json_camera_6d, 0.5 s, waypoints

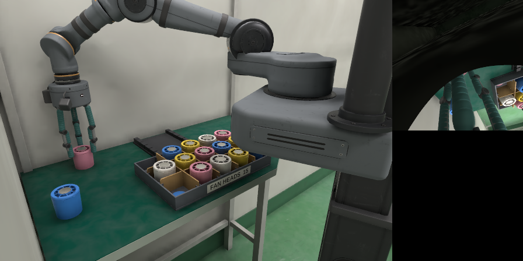R -346 53 787, 2 93 36, 53 -32 79, 56. Base. Camera 389, -1 -93 -36
{"arm": {"position": [-0.346, 0.053, 0.787], "rotation": [-0.848, -0.171, 0.502, 0.529, -0.317, 0.787], "gripper": 0.056}, "base": [0.000, 0.000, 0.000]}

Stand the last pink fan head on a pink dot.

{"arm": {"position": [-0.336, 0.007, 0.769], "rotation": [-0.848, -0.172, 0.501, 0.530, -0.317, 0.787], "gripper": 0.051}, "base": [0.000, -0.001, 0.000]}
